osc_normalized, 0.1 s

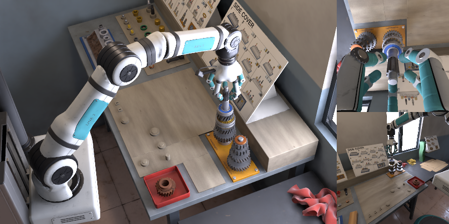R 657 280 1089, 0 0 -100, 74 68 0, 46, tips 0 -31 146, 30 -10 146, 18 25 146, -18 25 146, -30 -9 146. Base. Camera 295 -975 2407, 8 67 -74, 98 -18 -6

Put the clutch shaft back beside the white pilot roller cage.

[-0.007, -0.001, 0.109, 0.000, 0.000, 0.000, 0.17, 0.000, -0.019, -0.004, 0.023, -0.006, -0.004, 0.013, 0.018, -0.003, -0.016, 0.015, -0.003, -0.019, -0.008, -0.003, 0.000, 0.000, 0.000]
